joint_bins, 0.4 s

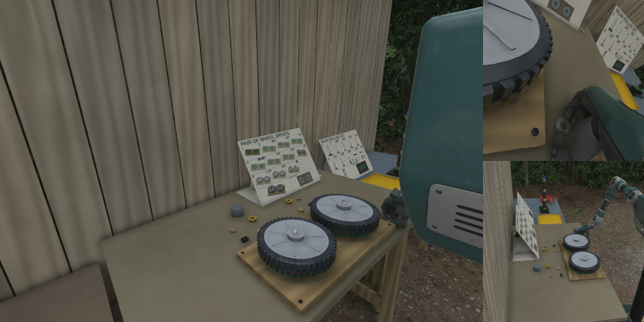R joints 33 93 -96 105 -12 -31 126, 305 -499 -4, 0 -1 -100, 87 -49 1, 13, tips 17 26 106, 18 64 107, 7 44 73, -10 40 65, -21 39 58. Torso joints 776. Base. Camera 24 367 501, 77 -56 -31, -60 -80 -5

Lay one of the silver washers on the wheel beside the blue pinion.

129 137 131 134 127 136 120 0 128 128 128 128 128 128 128 128 126 128 128 126 128 129 126 128 128 128 128
